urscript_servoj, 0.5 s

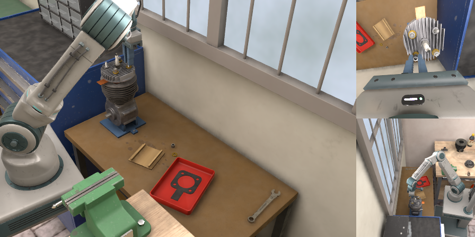R joints 34 41 82 104 -41 74 -125, 482 181 287, -1 1 -100, -9 100 1, 12. Torso joints 502. Base. Camera -38 -881 943, 45 65 -61, 83 -56 2
servoj([0.5859, 0.7090, 1.4382, 1.8163, -0.7216, 1.2952, -2.1828])
rq_move(228)
set_torso([0.502])
set_base([0.000, 0.000, 0.0000])

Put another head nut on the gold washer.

servoj([0.5815, 0.7117, 1.4306, 1.8239, -0.7262, 1.2846, -2.1772])
rq_move(255)
